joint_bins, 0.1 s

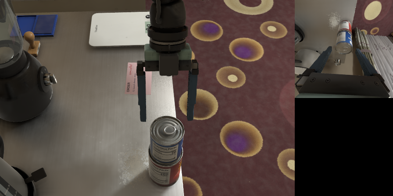R joints -9 109 110 128 110 75 57, 367 -241 216, 42 -1 -91, 1 100 0, 80. Torso joints 762. Camera 735 -284 740, -62 1 -79, 3 100 -1

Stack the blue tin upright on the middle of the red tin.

126 129 117 132 120 136 129 253 128
